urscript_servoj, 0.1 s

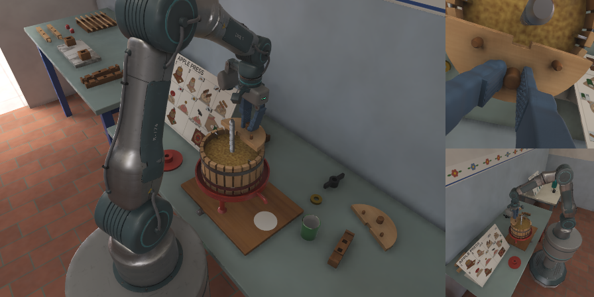R joints -21 17 109 2 56 17, 472 177 270, -4 2 -100, -6 100 2, 18. Torso joints 102. Base. Camera -48 -474 904, 41 63 -66, 83 -56 -2
servoj([-0.3655, 0.2895, 1.9053, 0.0349, 0.9726, 0.2884])
rq_move(205)
set_torso([0.102])
set_base([0.000, 0.000, 0.0000])

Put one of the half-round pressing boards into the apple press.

servoj([-0.3705, 0.2765, 1.9482, 0.0541, 0.9670, 0.2817])
rq_move(255)
